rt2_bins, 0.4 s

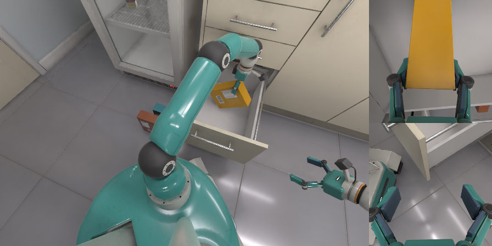R 527 -3 454, -17 72 -67, 98 22 -1, 96. L 571 460 392, 1 -1 -100, -83 -56 0, 58. Camera 87 59 1034, 19 43 -88, 92 -40 0

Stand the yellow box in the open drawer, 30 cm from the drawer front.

0 128 128 128 128 128 128 0 134 135 133 87 99 148 105
